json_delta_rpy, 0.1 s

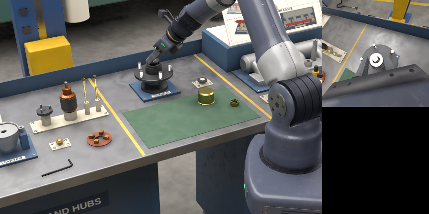R 505 -463 125, 63 -21 -75, -31 -95 0, 40. Base. Camera 181 1178 910, 16 -85 -51, -99 -16 -4

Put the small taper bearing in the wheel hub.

{"arm": {"position": {"x": 0.0, "y": 0.1, "z": -2.7}, "grip": 0.27}}
